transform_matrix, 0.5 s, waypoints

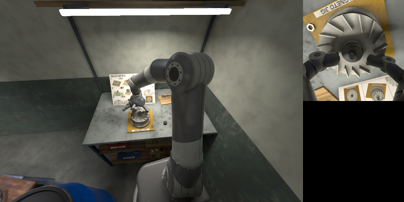R 540 103 117, -1 0 -100, 56 83 -1, 48, tips 0 -37 158, 30 125 157, 0 35 160, -30 125 157. Camera 20 137 752, 69 -18 -71, -25 -97 0
matrix: -0.828 0.560 -0.011 0.540 0.560 0.828 -0.005 0.103 0.006 -0.010 -1.000 0.117; gripper: 0.048; thumb: 0.000 -0.037 0.158; index: 0.030 0.125 0.157; middle: 0.000 0.035 0.160; ring: -0.030 0.125 0.157

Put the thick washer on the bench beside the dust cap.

matrix: -0.833 0.554 -0.003 0.538 0.554 0.833 -0.001 0.104 0.002 -0.003 -1.000 0.105; thumb: 0.000 -0.035 0.158; middle: 0.000 0.032 0.160
